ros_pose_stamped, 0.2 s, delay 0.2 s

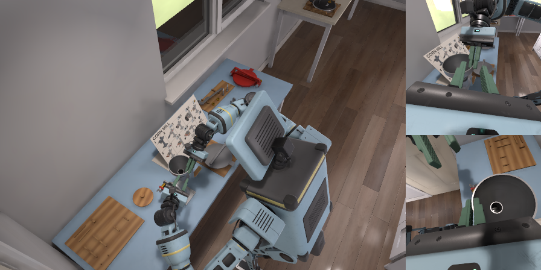R 458 173 316, -3 70 -72, 100 4 0, 5. L 428 254 374, 32 -92 -22, -93 -26 -26, 31. Base. Camera -39 710 1561, 36 -48 -80, -81 -59 -1
right_pose: {position: {x: 0.4584, y: 0.1727, z: 0.3159}, orientation: {x: -0.642, y: -0.668, z: -0.259, w: 0.272}}
right_gripper: {position: 0.0050}
left_pose: {position: {x: 0.4279, y: 0.2540, z: 0.3736}, orientation: {x: 0.568, y: -0.535, z: 0.554, w: 0.290}}
left_gripper: {position: 0.0314}
base: {forward: 0.0000, left: 0.0000, turn_left: 0.000}

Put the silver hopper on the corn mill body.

right_pose: {position: {x: 0.4586, y: 0.1722, z: 0.3032}, orientation: {x: -0.643, y: -0.669, z: -0.260, w: 0.268}}
right_gripper: {position: 0.0004}
left_pose: {position: {x: 0.4279, y: 0.2537, z: 0.3736}, orientation: {x: 0.568, y: -0.535, z: 0.554, w: 0.290}}
